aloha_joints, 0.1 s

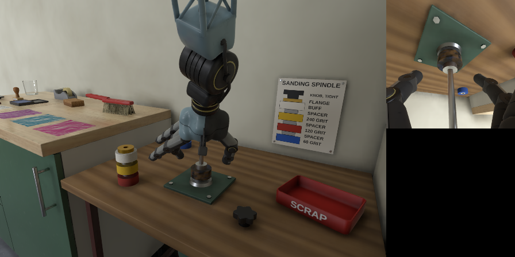R joints 40 54 39 109 -16 10 -132, 769 -3 89, 35 38 -86, -64 76 7, 104, tips 0 -69 176, 30 125 157, 0 58 178, -30 121 160. Torso joints 531. Base. Camera 343 -402 335, 67 68 -28, 71 -70 0
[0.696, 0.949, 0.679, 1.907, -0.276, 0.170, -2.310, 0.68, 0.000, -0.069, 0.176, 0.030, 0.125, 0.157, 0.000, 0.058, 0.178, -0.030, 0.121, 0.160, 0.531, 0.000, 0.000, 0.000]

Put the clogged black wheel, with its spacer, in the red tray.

[0.681, 0.986, 0.655, 1.899, -0.293, 0.136, -2.310, 0.56, 0.000, -0.060, 0.176, 0.030, 0.125, 0.156, 0.000, 0.047, 0.178, -0.030, 0.124, 0.157, 0.532, 0.000, 0.000, 0.000]
